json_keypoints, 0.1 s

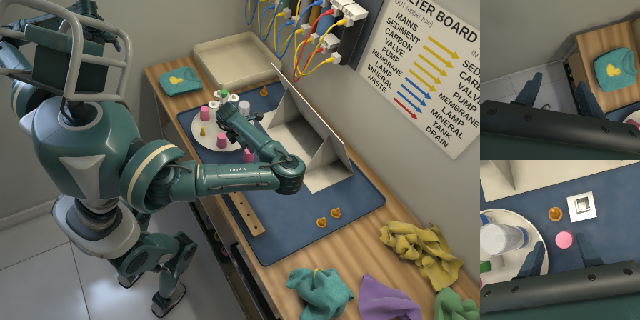R 450 -227 940, 38 -18 -91, -44 -90 0, 54. L 398 390 1091, 35 24 -91, 57 -82 0, 59. Base. Camera -227 -614 1877, 51 31 -80, 58 -81 6
{"right": {"points": [404.9, -205.2, 1049.1, 466.1, -194.0, 940.0, 433.9, -260.6, 940.2]}, "left": {"points": [356.3, 361.4, 1199.7, 420.4, 358.1, 1090.9, 375.4, 422.6, 1090.9]}, "base": [0.0, 0.0, 0.000]}

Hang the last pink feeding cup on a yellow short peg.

{"right": {"points": [408.2, -212.4, 1040.1, 469.3, -201.3, 931.0, 437.0, -267.9, 931.3]}, "left": {"points": [356.5, 361.8, 1199.6, 420.7, 358.3, 1090.8, 375.3, 423.2, 1090.8]}, "base": [0.1, 0.0, 0.000]}
